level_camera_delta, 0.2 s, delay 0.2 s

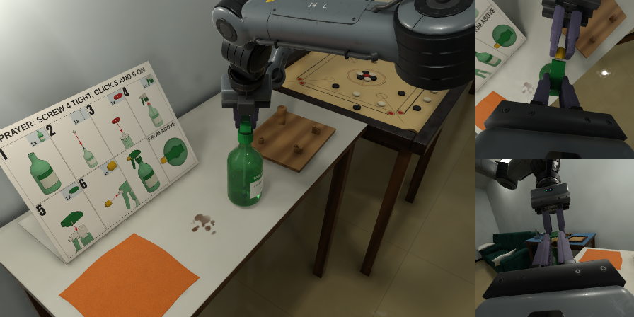R 21 475 783, -3 -28 -96, -100 0 3, 16. L 18 475 722, 1 94 35, 100 0 -2, 23. Base. Camera 705, 0 63 78, 100 0 0

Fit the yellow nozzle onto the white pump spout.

R501496489499500500484 L502498510504502500477 B500500500
